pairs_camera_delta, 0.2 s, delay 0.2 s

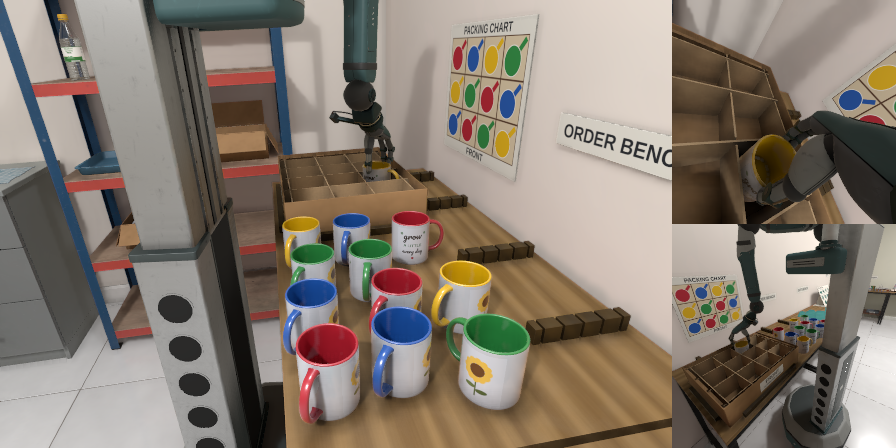R 119 -170 1154, 3 91 42, 60 -35 72, 73, tips 15 3 125, 20 91 125, 4 90 125. Base. Camera 442, -5 -91 -41

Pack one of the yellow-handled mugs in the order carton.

position x=+1 y=+21 z=+9 rotation rx=+0.1 ry=+0.0 rz=-0.1 grip=-15 thumb thumb_x=+2 thumb_y=+40 thumb_z=-6 index index_x=+0 index_y=-29 index_z=-3 middle middle_x=+0 middle_y=-13 middle_z=-2 | base forward=+0 left=+0 turn_left=+0.0
